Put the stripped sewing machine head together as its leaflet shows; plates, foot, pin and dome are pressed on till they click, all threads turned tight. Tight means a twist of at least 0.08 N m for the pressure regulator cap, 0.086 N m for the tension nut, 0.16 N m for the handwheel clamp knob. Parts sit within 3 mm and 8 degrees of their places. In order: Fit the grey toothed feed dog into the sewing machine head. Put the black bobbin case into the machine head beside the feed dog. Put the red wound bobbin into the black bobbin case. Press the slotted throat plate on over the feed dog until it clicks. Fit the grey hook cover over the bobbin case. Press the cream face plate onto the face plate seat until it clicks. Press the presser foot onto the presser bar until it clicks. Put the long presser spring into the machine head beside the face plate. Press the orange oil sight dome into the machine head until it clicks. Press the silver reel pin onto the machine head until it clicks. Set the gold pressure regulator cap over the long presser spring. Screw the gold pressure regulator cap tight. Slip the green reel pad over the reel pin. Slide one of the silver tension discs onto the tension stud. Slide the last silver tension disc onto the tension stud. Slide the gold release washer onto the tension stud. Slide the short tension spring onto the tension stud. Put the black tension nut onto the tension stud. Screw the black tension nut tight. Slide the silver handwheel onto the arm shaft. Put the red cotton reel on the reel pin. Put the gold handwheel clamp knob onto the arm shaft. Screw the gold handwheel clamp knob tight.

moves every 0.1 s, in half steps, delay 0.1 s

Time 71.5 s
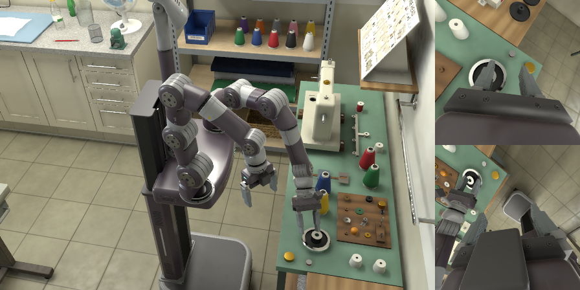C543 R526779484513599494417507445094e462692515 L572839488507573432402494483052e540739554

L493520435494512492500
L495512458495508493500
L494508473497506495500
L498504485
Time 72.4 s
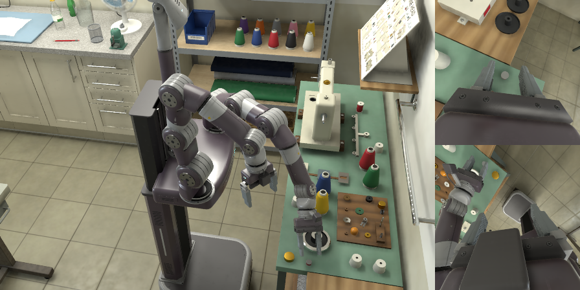C543 R526780484512599494417507445094e462692515 L571845471504570429400500495052e539751546

L499506499
L498516496500502500490
L498526493
L498534493
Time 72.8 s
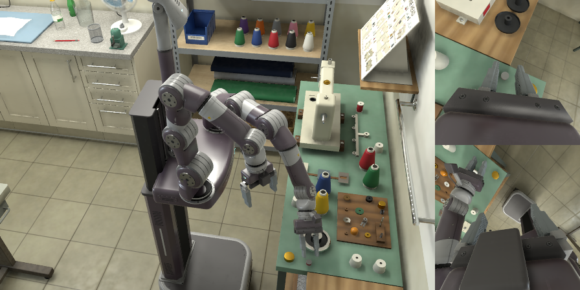C543 R526779484512599494417507445094e462692515 L570848470503570429400500496036e539755545

L500530497
L500524500
L499516501
L499510501
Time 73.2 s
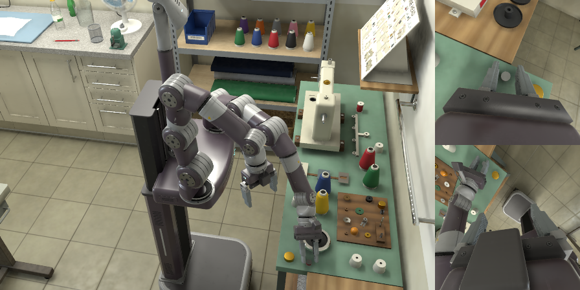C543 R526779484512599494417507445094e462692515 L570855469503570429400500496036e540761544

L500504503
hold
hold
hold
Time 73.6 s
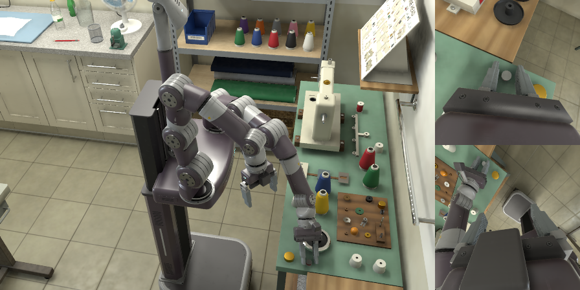C543 R526780484512599494417507445094e462692515 L571856469503570429400500496036e540762544

hold
hold
L499498504
L498498506
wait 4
L500498500
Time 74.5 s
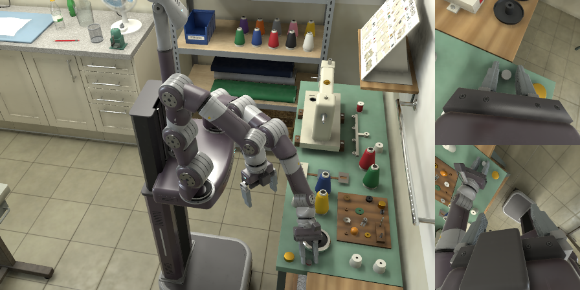C543 R526780484512599494417507445094e462692515 L570856469503570429400500496036e540761544

hold
hold
hold
L497498503499500501464
hold
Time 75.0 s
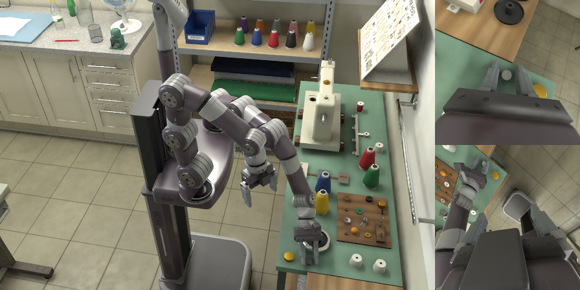C543 R526780484512599494417507445094e462692515 L571856469503570429400500496036e540762544

hold
L500498503
L500494503
L499484501
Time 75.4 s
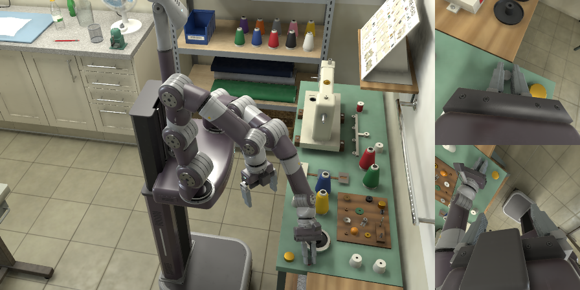C543 R526780484512599494417507445094e462692515 L571856469503570428400500496019e540762544

L499476501
L497474503
L497476503
L499482501
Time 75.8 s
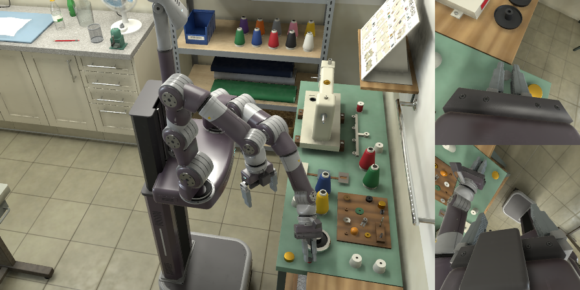C543 R526780484512599494417507445094e462692515 L571852469503570428400500496019e540758545

L499490501
hold
L499496501
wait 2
L501492514500498500500
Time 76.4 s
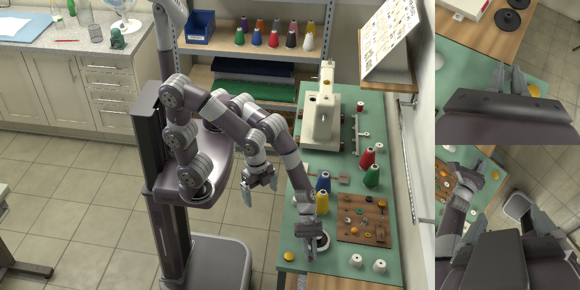C543 R526780484512599494417507445094e462692515 L571850469503570428400500496019e540756545

L505484531503496503500
L509470553505490507500
L514460574503484508500
Re499500501 L515454591505482510500e513426543
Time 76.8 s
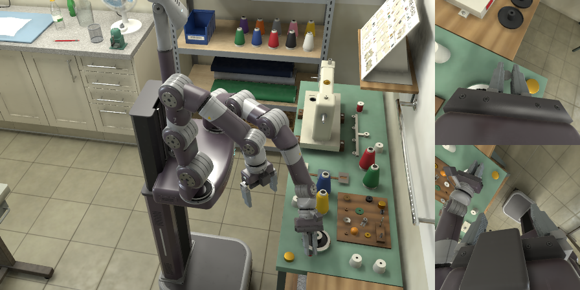C543 R526780484512599494417507445094e462692515 L572847475504571430400498492019e540751548

L515454601506480511500
L513458603506480511500
L513460605506480508500
L514462608506478508500
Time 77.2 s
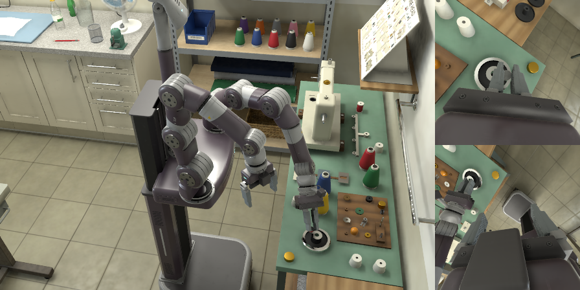C543 R526779484512599494417507445094e462692515 L576837496509574433403491477019e542735559

L511468608506478508500
L509472610506478508500
L508474611505476507500
L508478611505476507500
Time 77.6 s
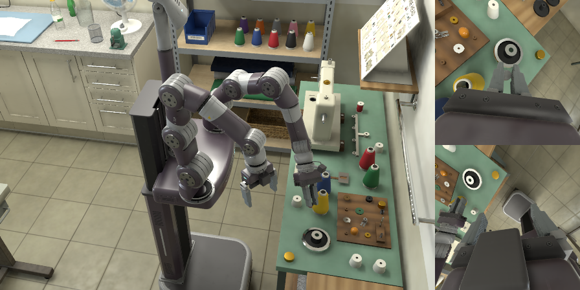C543 R526779484512599494417507445094e462692515 L579829522517577438410486459019e541721575

L508480611506476505500
L508484614506474505500
L507488613504474504500
L507490616504474504500
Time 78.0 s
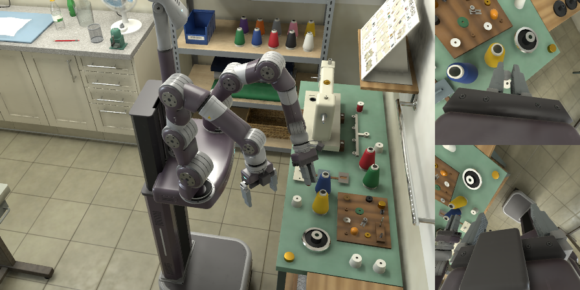C543 R526779484512599494417507445094e462692515 L580826543524579444418485444019e540716585

L505492614504476504500
L507492616506474502500
L507494613506474502500
L505498614504474501500e494488558
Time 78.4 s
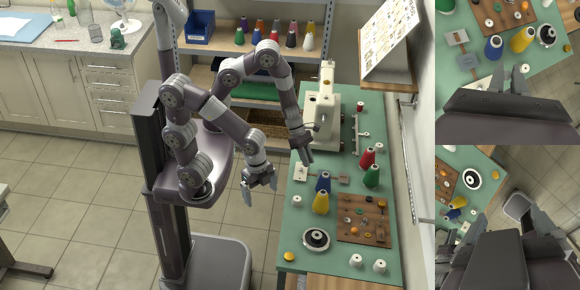C543 R526779484512599494417507445094e462692515 L582823571533581452432485428019e537711602

L507500616506472500500e494492558
L507502616506472500500e491496556
L505504614504474498500e489500557
L507504613505474497500e492506554
